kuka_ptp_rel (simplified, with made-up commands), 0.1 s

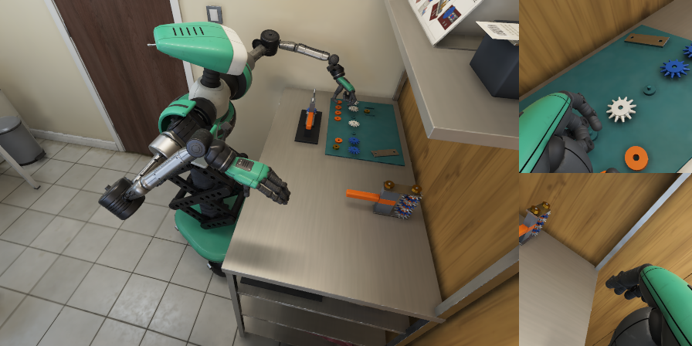R joints 141 113 -89 132 -95 75 -160, 413 -404 257, 31 1 -95, 95 1 31, 96, tips 15 -12 123, 21 106 124, 4 106 125, -13 107 122, -28 104 102. L joints -36 109 36 80 136 -47 -20, 582 413 77, -7 -32 -94, -98 22 -1, 29, tips 16 -16 109, 16 -77 109, 6 -43 73, -10 -40 65, -21 -39 59. Torso joints 169. Base. Camera 539 -857 815, -21 67 -71, 96 29 -1

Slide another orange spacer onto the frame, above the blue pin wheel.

L: PTP_REL {A1 -1.36, A2 0.13, A3 0.18, A4 -0.26, A5 0.76, A6 0.89, A7 -1.01}
L: GRIP(26.2)
L: SET_thumb({thumb_x 0.4, thumb_y -3.1, thumb_z -0.8})
L: SET_index({index_x 0.6, index_y 2.8, index_z -1.7})
L: SET_middle({middle_x 0.1, middle_y 0.0, middle_z -1.7})
L: SET_ring({ring_x 0.1, ring_y 0.0, ring_z -2.1})
L: SET_little({little_x -0.1, little_y 0.5, little_z -1.8})
